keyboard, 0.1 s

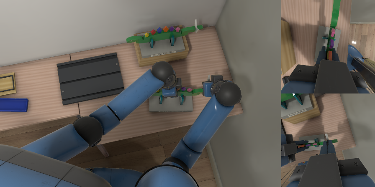R 271 1128 410, -3 89 46, 100 -1 8, 5. L 145 1219 413, 28 96 1, 1 0 -100, 19. Base. Camera 1336, 1 95 32, 100 -1 0

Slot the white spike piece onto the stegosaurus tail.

R> d4 f8 s3 k1 e1 x5 L> f1 x19
